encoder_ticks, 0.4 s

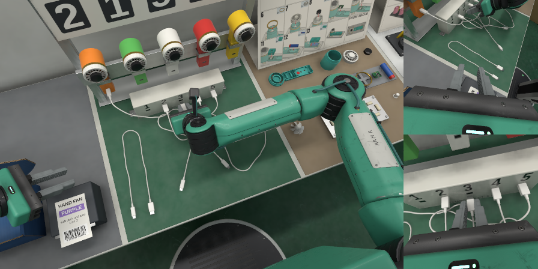R joints 76 22 -91 111 -154 90 91, 619 -10 55, 76 -1 -65, -1 -100 0, 15. L joints 104 90 -100 122 -53 56 -49, 472 324 180, 25 -72 -65, -94 -34 1, 27. Torso joints 538. Base. Camera 253 84 766, 34 -15 -93, -34 -94 3
2911,2295,1011,3315,291,3070,3085,15,3230,3070,905,3430,1446,2683,1495,27,538,0,0,2048

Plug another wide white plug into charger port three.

2914,2291,1015,3292,296,3056,3072,0,3230,3069,905,3430,1447,2683,1495,27,538,0,0,2048
